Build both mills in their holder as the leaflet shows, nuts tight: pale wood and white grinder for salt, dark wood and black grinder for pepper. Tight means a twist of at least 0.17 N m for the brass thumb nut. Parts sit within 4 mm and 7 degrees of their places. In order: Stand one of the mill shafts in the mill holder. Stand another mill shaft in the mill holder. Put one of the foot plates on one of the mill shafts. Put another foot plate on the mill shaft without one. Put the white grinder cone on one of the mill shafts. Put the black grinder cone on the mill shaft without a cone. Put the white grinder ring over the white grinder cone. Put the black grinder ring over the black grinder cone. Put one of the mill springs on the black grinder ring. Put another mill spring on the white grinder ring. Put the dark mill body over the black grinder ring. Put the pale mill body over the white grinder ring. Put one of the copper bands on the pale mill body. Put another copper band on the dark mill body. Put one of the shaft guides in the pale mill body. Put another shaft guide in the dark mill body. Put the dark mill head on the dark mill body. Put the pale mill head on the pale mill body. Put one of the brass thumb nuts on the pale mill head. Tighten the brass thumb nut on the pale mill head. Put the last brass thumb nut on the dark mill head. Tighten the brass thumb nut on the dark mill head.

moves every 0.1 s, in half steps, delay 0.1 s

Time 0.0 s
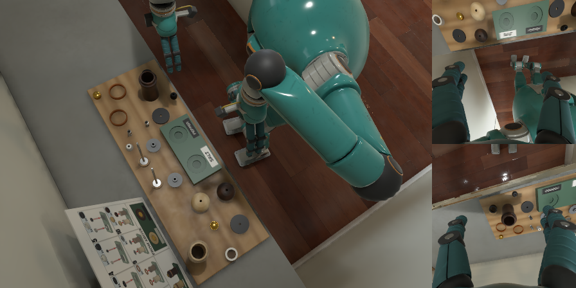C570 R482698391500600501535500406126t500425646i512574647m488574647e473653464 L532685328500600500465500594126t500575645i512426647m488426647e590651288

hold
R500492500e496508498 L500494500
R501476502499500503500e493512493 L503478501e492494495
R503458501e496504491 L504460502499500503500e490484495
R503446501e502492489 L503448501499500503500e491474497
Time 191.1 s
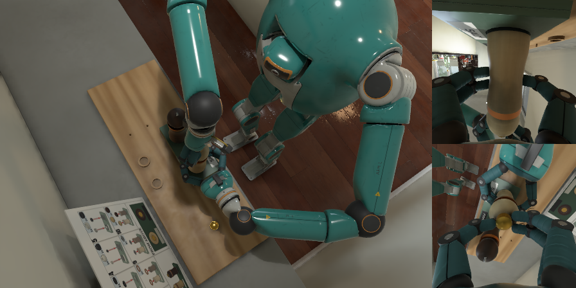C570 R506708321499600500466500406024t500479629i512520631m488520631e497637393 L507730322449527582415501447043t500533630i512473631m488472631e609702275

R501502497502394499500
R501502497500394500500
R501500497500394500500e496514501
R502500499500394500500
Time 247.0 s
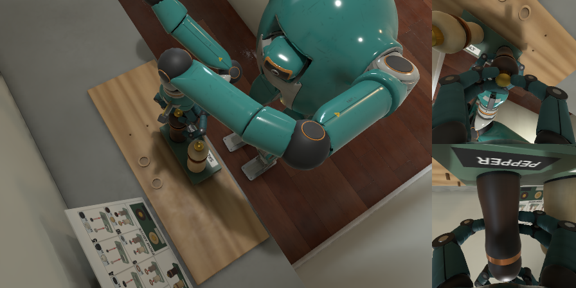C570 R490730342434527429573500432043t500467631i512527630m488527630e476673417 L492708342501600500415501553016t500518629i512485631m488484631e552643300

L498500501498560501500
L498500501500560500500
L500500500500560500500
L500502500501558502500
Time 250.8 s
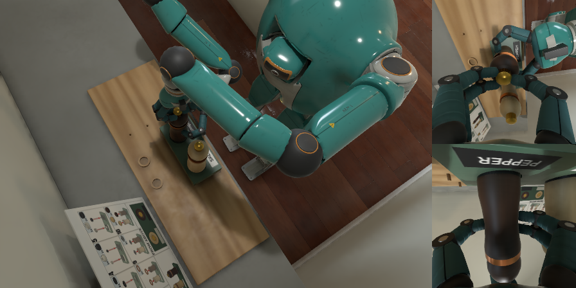C570 R490730342434527430573500431042t500467631i512527630m488526630e476674417 L492708343499600499594501534015t500518630i512484631m488487631e552649299

L501500502499538498500
L501500502499542498500
L500500500499542498500
L500500500501538497500
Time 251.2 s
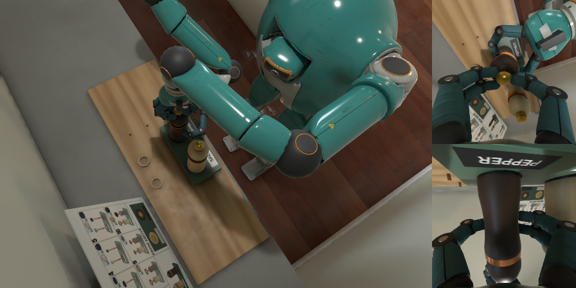C570 R490730342434527430573500431042t500467631i512527630m488526630e476674417 L493708343499600499600501509015t500518630i512483631m488487631e552650298

L500500500502524499500
L501500502500510500500
hold
Li500517491m500510493
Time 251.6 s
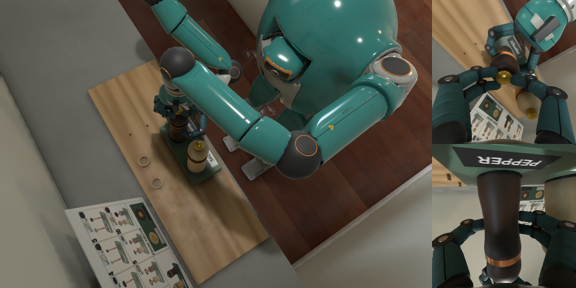C570 R490730342434527430573500431042t500467631i512527630m488526630e476674417 L493708343499600499600501491015t500518630i512483631m488488630e552651298

Lt500487493i500513494m500508495
L500502500499498498500t500495497i500505498m500503498
R500504500 L500502500499492498500t500501500i500499500m500499500
L498500501500472500500t500502500i500498500m500498500
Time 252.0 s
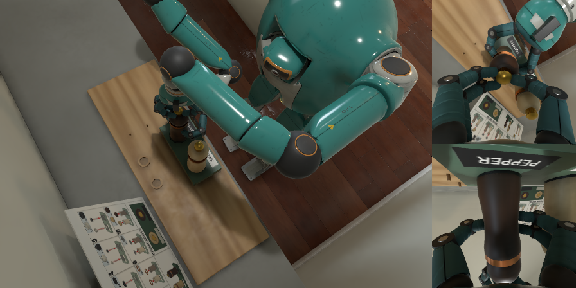C570 R490730342434527430573500432042t500467631i512527630m488526630e476674417 L493708343500600499600500492015t500518630i512483631m488488630e552651298

L498500501500450500500t500503500i500496500m500496500
L498500501500432500500t500503500
L497500499500416500500i500498500e501488502
L499500498500410500500t500502500m500498500
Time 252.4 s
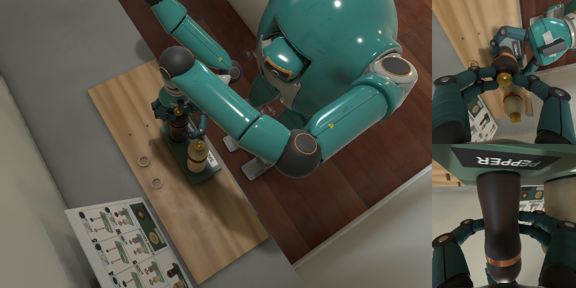C570 R490730342434527430573500432042t500467631i512527630m488526630e476674417 L492708343500600499591500541023t500522630i512479631m488484630e551649299

L499500498501410502500t500501500m500499500
L499500498501410502500t500499500m500497500
L501500497500410500500i500501500
L501498497500410500500
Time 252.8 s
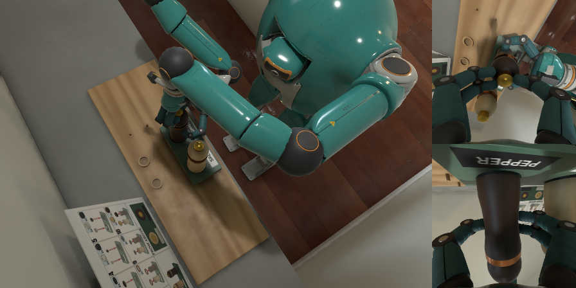C570 R490730342434527430573500432042t500467631i512527630m488526630e476674417 L492708343500600499544501590024t500522630i512480631m488482630e552648299

L499498498500410500500
L499500498500408500500t500499499
L502500499499416503500e504484502
L502500499499448503500
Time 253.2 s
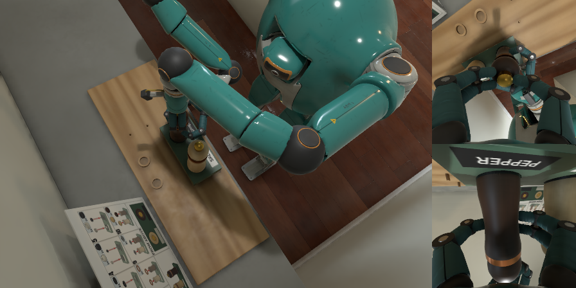C570 R490730341434527430573500432042t500467631i512527630m488526630e476674417 L492708343500600499486501599024t500522630i512480631m488481630e552646299

L500500500500482500500t500499500
hold
Lt500498500
Lt500499500i500505500m500503501
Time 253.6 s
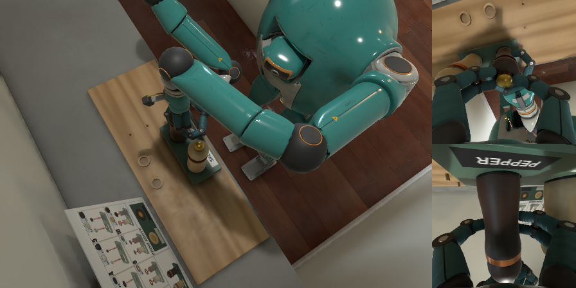C570 R490730341434527430573500432042t500467631i512527630m488526630e476674417 L492708343500600499471501596023t500521630i512480631m488481630e552645300

Lm500504501
Li500505500m500505501
L500500500500502500500i500505500m500505500
Li500505500m500500499
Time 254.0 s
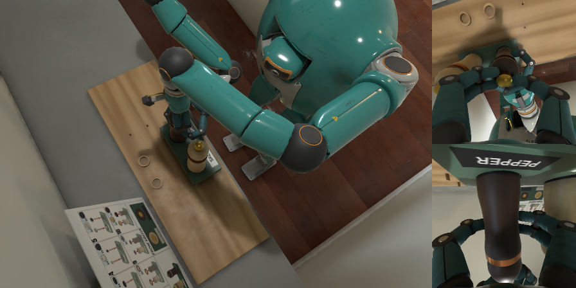C570 R490730341434527430573500432042t500467631i512527630m488526630e476674417 L492708343500600499472501596019t500521630i512485631m488484631e552645300

Ri500490496m500491497 Li500505499
L500500500500502500500t500500499i500503499
Lt500492496i500505497m500507497
L500500500500502500500t500486493i500509494m500511495
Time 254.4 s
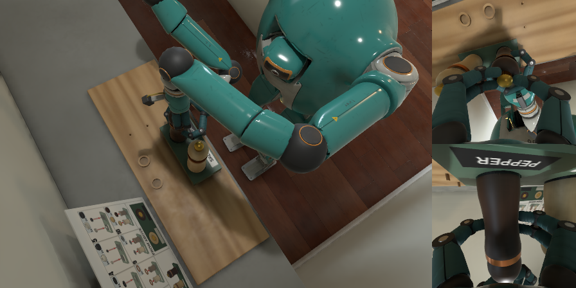C570 R490730342434527430573500432042t500467631i512526630m488526630e476674417 L492708343500600499473501596018t500522630i512488631m488484630e552645300

L500500500500504500500t500490496i500506496m500508497
L500500500500506500500t500490495i500508495m500509496
L498500501500512500500t500488494i500509494m500510495
L498500501500522500500t500486493i500511494m500512495
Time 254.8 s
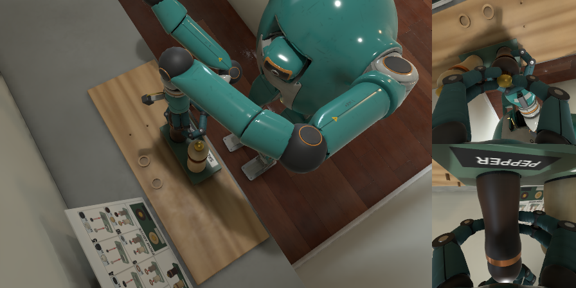C570 R490730342434527430573500432042t500467631i512526630m488526630e476674417 L492708342500600498478501598016t500520629i512488631m488485630e552645300

L501500502500536500500t500485492i500512493m500513494
L501500502502544499500t500483491i500514492m500514493
R501502502 L500500500502538499500t500483490i500516490m500514492
L498500501500526500500
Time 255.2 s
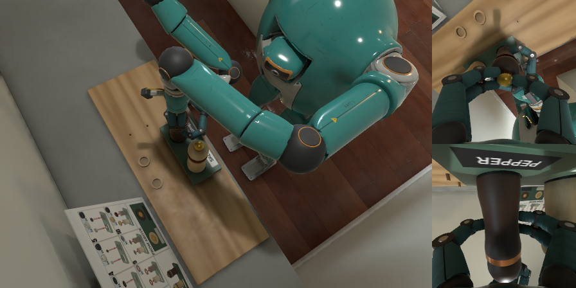C570 R490730342434527430573500431042t500467631i512527630m488526630e476674417 L492708342500600499505501600016t500520630i512487631m488487631e552646300

R500500500500500500500 L500500500500498500500
hold
hold
hold
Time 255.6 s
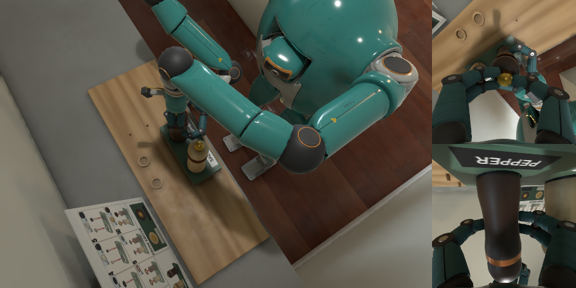C570 R490730341434527430573500431042t500467631i512526630m488526630e476674417 L492708342500600498504502600016t500520629i512487631m488487631e552646300

hold
L500500500500516500500
L501500502502532499500
L499500503502538499500
L498500501500536500500
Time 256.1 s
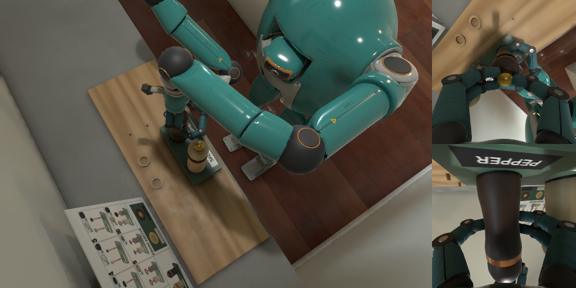C570 R490730341434527430572500431042t500468630i512527630m488526631e476674417 L492708342500600499519501598016t500520630i512486631m488487631e552646299

L500500500500524500500
L501500502
hold
hold
Rt500511497m500490495e497514514
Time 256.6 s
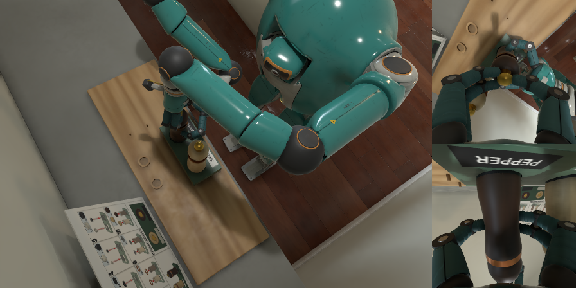C570 R490730341433527430572500431042t500468630i512527630m488526631e476674417 L492708343500600498531502595016t500520630i512486631m488487631e552647299

Re494544538
Re493566552
Re498574556
Re504574554
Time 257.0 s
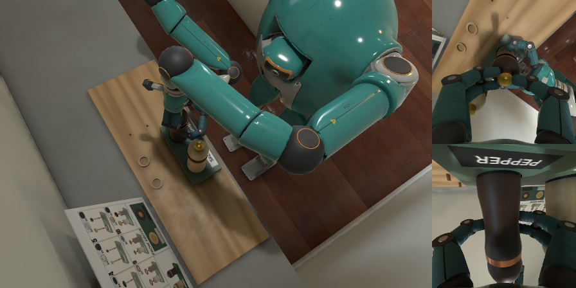C570 R490730341433527431572500431042t500468630i512527630m488526631e475682424 L492708343500600498531502595016t500520630i512486631m488487631e552647299

R501500502e512574554
Re519574552
Re526576550
Re532574546
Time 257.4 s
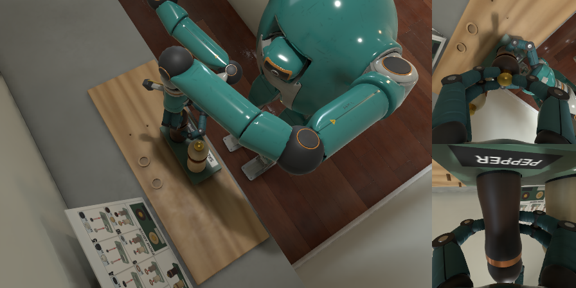C570 R490730341434528430572500431042t500468630i512527630m488526631e478699435 L492708343500600498531502595016t500520630i512486631m488487631e552647299

R499500503e537572543
Re543574541
Re550574537
Re558570534
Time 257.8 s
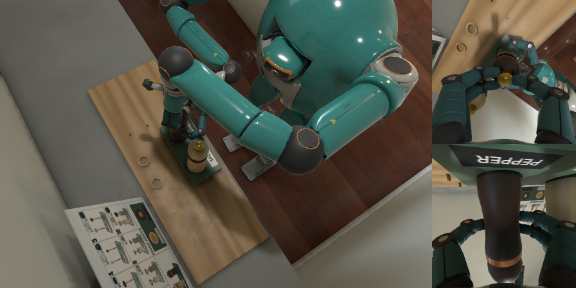C570 R490730341434528430573499431042t500468630i512527630m488526631e486715443 L492708343500600498531502595016t500520630i512486631m488487631e552647300

Re563566531
Re570564526
R499500503e574562521
Re579558515
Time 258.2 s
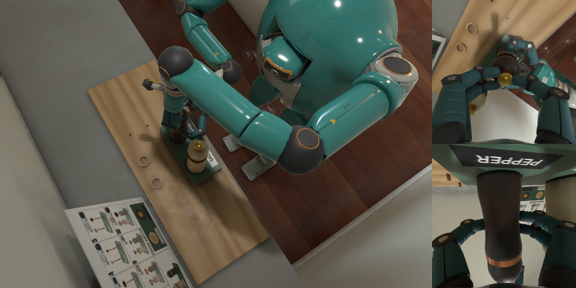C570 R490730341434528430573499431042t500468630i512527630m488526631e500730449 L492708343500600498531502595016t500520630i512486631m488487631e552647300

R498500504e583552510
Re588546507
Re591542500
R498502504501500502500t500510498m500489494e595536495
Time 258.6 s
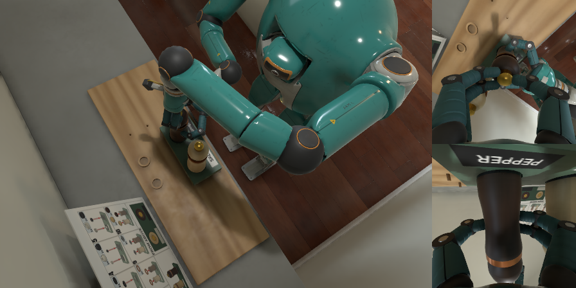C570 R490730341434527430573499432042t500468630i512527630m488526631e523744450 L492708343500600498531502595016t500520630i512486631m488487631e552647300

Re594530491
Rt500508498i500490496m500491495e594522487 Lt500485492i500515491m500511493
R498500504t500504500i500496499m500496499e563512490 L500498500t500494497i500507496m500505497
R498498504t500500501i500500501m500500501 L500496500t500501500i500499500m500499500
